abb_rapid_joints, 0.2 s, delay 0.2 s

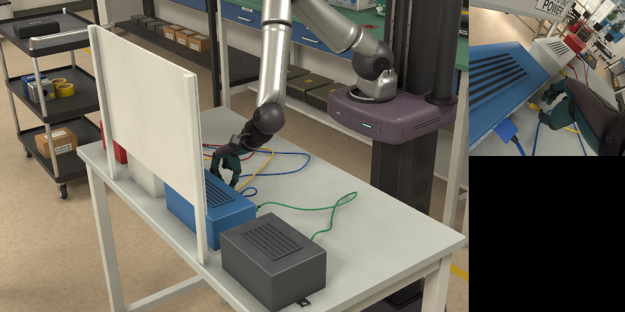R joints 19 50 37 106 92 -63 -35, 547 -32 39, 10 -1 -100, 33 -94 4, 23, tips 15 28 124, 24 66 126, 6 66 125, -10 40 66, -22 39 59. Torso joints 728. Base. Camera 1279 1185 825, -48 -76 -45, -83 55 -5
MoveAbsJ [19.0,50.0,37.0,105.9,91.7,-62.9,-34.8], vmax, fine, tool0;
g_MoveTo 23.1;
Set_thumb [14.8,27.7,124.0];
Set_index [23.5,65.9,125.6];
Set_middle [6.4,65.7,125.4];
Set_ring [-10.2,40.2,65.8];
Set_little [-21.7,39.0,59.4];
Set_torso [727.5];
Set_base [0.0,0.0,0.0];

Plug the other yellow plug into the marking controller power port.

MoveAbsJ [17.9,54.9,36.2,100.1,95.3,-64.4,-41.8], vmax, fine, tool0;
g_MoveTo 22.5;
Set_thumb [14.8,27.8,124.0];
Set_index [23.5,66.2,125.4];
Set_middle [6.3,65.0,125.5];
Set_ring [-10.3,40.4,65.3];
Set_little [-21.4,38.6,59.1];
